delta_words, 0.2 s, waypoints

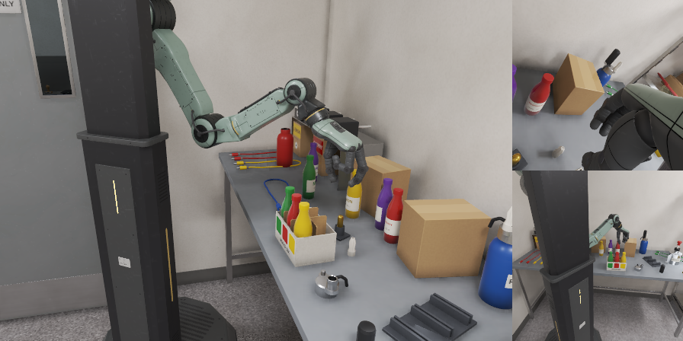R 238 360 958, 3 100 -5, 82 -5 -57, 38, tips 19 28 149, 31 85 150, 8 85 150, -14 48 80. Base. Camera 590, 0 33 94, 100 0 0

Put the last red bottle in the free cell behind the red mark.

R right 48 down 5 away 18 ccw 4 close 1t500500500i500500500m500500500r500500500 B500500500
